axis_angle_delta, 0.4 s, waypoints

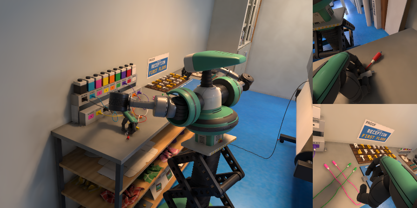R 484 -341 221, 23 11 -97, 89 -42 17, 13, tips 17 27 106, 17 67 107, 6 43 74, -10 40 66, -21 39 60. L 368 280 -3, -13 38 -92, 95 32 -1, 1, tips 18 -36 105, 18 -60 106, 6 -44 65, -10 -41 58, -21 -40 52. Base. Camera -637 1111 756, 63 -67 -39, -70 -71 9

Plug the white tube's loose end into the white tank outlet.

right position: 0.1 0.0 0.0; thumb: 0.0 0.0 0.0; index: 0.0 -0.1 0.0; middle: 0.0 0.0 0.0; ring: 0.0 0.0 0.0; little: 0.0 0.0 0.0
left position: 0.3 0.0 2.0; rotation: 0.04 -0.04 1.00 1.3; gripper: 0.0; thumb: 0.3 -2.5 -1.7; index: 0.5 2.4 -1.6; middle: 0.0 0.0 -0.1; ring: 0.0 -0.1 0.0; little: 0.0 -0.1 -0.1
base: 0.0 0.0 0.0
